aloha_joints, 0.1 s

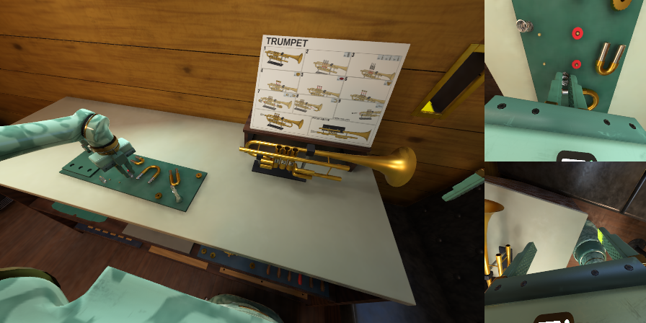R joints 90 79 -66 125 -130 133 -122, 360 -360 240, -1 0 -100, -87 -50 1, 110. L joints 81 81 -95 90 -116 82 -121, 409 528 36, 0 0 -100, 96 -29 0, 12. Torso joints 332. Base. Head 15 48. Camera 144 20 526, 65 17 -74, 26 -97 0
[1.413, 1.412, -1.653, 1.572, -2.025, 1.434, -2.112, 0.11, 1.567, 1.378, -1.151, 2.182, -2.264, 2.317, -2.124, 1.00, 0.332, 0.000, 0.000, 0.000, 0.261, 0.839]

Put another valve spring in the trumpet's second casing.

[1.431, 1.421, -1.643, 1.598, -2.042, 1.470, -2.109, 0.08, 1.567, 1.379, -1.151, 2.182, -2.264, 2.317, -2.125, 1.00, 0.332, 0.000, 0.000, 0.000, 0.258, 0.839]
